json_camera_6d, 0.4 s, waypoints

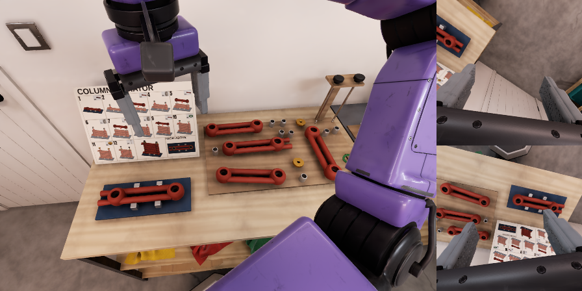R -74 -49 314, 0 61 79, -88 38 -30, 94. L -540 87 230, 0 62 78, -84 43 -34, 94. Base. Head -33 52. Camera 695, 0 -62 -78
{"right": {"position": [-0.074, -0.049, 0.314], "rotation": [0.481, 0.692, -0.539, -0.877, 0.379, -0.296], "gripper": 0.094}, "left": {"position": [-0.540, 0.087, 0.230], "rotation": [0.543, 0.659, -0.520, -0.839, 0.426, -0.337], "gripper": 0.094}, "base": [0.000, 0.000, 0.000], "head": [-0.574, 0.902]}

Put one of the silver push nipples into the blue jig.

{"right": {"position": [-0.068, -0.046, 0.393], "rotation": [0.234, 0.782, -0.578, -0.972, 0.182, -0.149], "gripper": 0.094}, "left": {"position": [-0.540, 0.087, 0.230], "rotation": [0.543, 0.659, -0.520, -0.839, 0.426, -0.337], "gripper": 0.094}, "base": [0.000, 0.000, 0.000], "head": [-0.572, 0.901]}
